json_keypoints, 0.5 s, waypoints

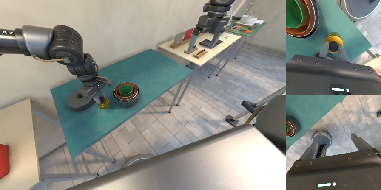R 493 -430 348, 0 0 -100, 0 -100 0, 110. L 479 103 153, -1 0 -100, -77 64 1, 28. Base. Camera 123 -22 560, 61 -18 -77, -29 -96 0
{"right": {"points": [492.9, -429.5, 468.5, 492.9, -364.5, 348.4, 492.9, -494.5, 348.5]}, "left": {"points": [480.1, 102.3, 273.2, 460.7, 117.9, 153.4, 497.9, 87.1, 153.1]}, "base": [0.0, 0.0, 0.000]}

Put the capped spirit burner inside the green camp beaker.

{"right": {"points": [493.1, -430.3, 467.7, 493.1, -365.3, 347.8, 493.1, -495.3, 347.7]}, "left": {"points": [559.8, -33.0, 310.6, 550.5, -28.7, 190.6, 568.7, -37.5, 190.6]}}
